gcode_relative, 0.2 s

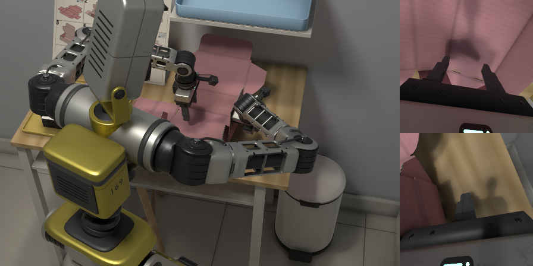R 536 -142 41, 49 8 -87, 15 -99 0, 0. L 490 77 54, 13 1 -99, -95 -27 -13, 70. Base. Camera -767 -771 1457, 59 38 -71, 53 -85 -1

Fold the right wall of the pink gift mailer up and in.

T1 G91 G1 X-23.8 Y-25.3 Z23.7 A0.1 B0.0 C0.5 S0.0
T2 G91 G1 X-8.4 Y16.5 Z-16.2 A-0.2 B5.7 C-1.3 S79.4
